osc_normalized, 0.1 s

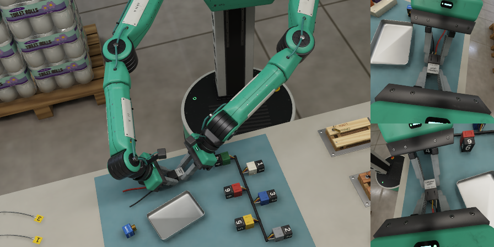R 743 -327 19, -21 57 -80, 95 33 -1, 29. L 730 -288 20, 22 -65 -73, -95 -32 0, 27. Camera 1548 -243 1308, -62 -1 -79, 9 99 -9

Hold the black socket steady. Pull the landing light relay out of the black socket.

[0.003, -0.007, 0.005, -0.005, -0.001, 0.004, 0.99, -0.010, 0.035, 0.000, 0.000, 0.000, -0.025, 0.97]
